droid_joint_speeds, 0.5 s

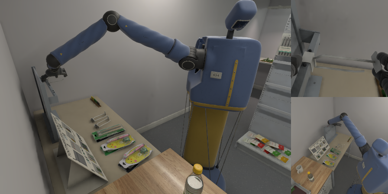R joints -33 124 -40 65 -60 7 -69, 249 -1265 1165, -55 -62 -55, -80 59 14, 136, tips 0 -81 178, 15 79 179, -15 76 179. Torso joints 749. Base. Camera 1246 -245 1582, -87 -23 -43, -26 96 2

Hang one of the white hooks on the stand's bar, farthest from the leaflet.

[0.01, 0.00, 0.00, 0.00, 0.00, 0.00, 0.00, 0.09, 0.000, -0.060, -0.008, 0.000, 0.054, -0.006, 0.000, 0.040, -0.005, 0.000, 0.000, 0.000, 0.000]
